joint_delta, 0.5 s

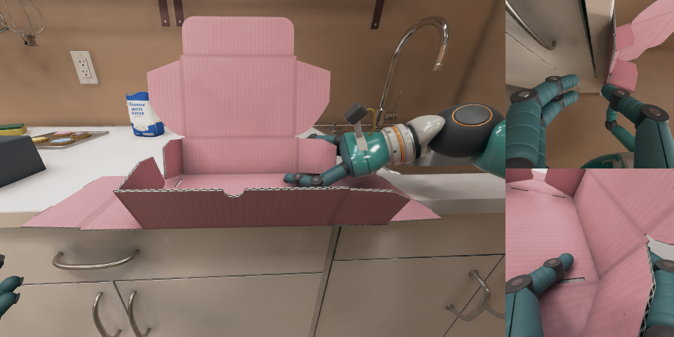R joints 33 43 -22 98 -85 49 -159, 519 -95 933, 36 86 -36, 91 -25 32, 51, tips 0 -29 144, 12 40 147, -12 39 146. L joints -17 45 4 111 -46 46 -102, 343 268 882, 60 -80 -9, -3 -14 99, 28, tips 0 23 146, 12 -22 146, -12 -22 146. Torso joints 481. Base. Head -3 24. Camera 200 -4 1071, 92 -4 -40, -5 -100 0

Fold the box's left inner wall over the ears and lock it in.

R496499494497489498493505t500494502i500495500m500500500 L566524436445522430650501t500500500i500501500m500500500 B500500500
